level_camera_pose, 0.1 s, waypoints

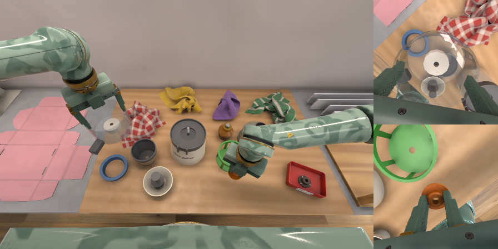R 170 547 196, 1 100 1, 85 0 -53, 26. L -246 388 311, 0 100 0, 79 0 62, 100. Base. Head 0 54. Camera 662, 0 81 58, 100 0 0
R542637299501600501585500447026 L438597328500600500579500562100 B500500500 E500500

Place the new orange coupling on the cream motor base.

R533622308500600500586500448000 L438597328500600500579500561105 E503500
